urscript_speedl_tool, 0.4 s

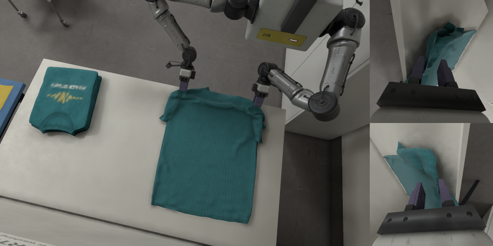R 31 1086 588, -15 71 -69, 15 70 69, 32. L 417 1086 504, -16 67 -72, -14 -74 -66, 32. Base. Camera 1138, 3 94 34, 100 -3 0

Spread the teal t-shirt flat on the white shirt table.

speedl(in_tool([0.031, -0.060, -0.045, -0.43, 0.07, 0.28]), a=5) # right
rq_move(147) # right
speedl(in_tool([0.013, 0.062, -0.041, 0.46, 0.08, -0.27]), a=5) # left
rq_move(149) # left
set_base([0.000, 0.000, 0.000])
